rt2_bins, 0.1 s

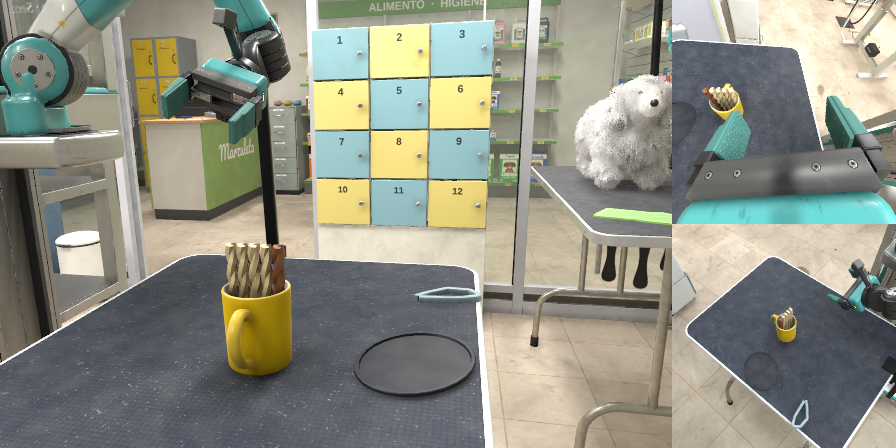R 550 -192 288, -20 -87 -46, -94 4 33, 94. Camera 897 -882 308, -22 95 -23, 97 22 -2

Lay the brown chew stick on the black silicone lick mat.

0 128 122 126 138 99 108 0
